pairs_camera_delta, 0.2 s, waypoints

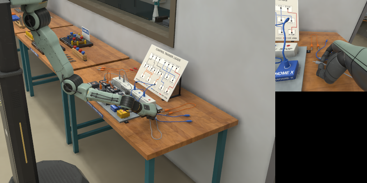R 65 151 2070, 1 54 84, 99 -13 7, 0, tips 23 45 128, 24 70 130, 8 54 76, -14 51 68. Base. Camera 1078, 1 -90 -44

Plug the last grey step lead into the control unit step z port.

position x=+0 y=-32 z=-17 rotation rx=-2.3 ry=+1.8 rz=-5.2 grip=+1 thumb thumb_x=+0 thumb_y=+5 thumb_z=-2 index index_x=+1 index_y=-4 index_z=-2 middle middle_x=+0 middle_y=+0 middle_z=+0 ring ring_x=+0 ring_y=+0 ring_z=+0 | base forward=+0 left=+0 turn_left=+0.0
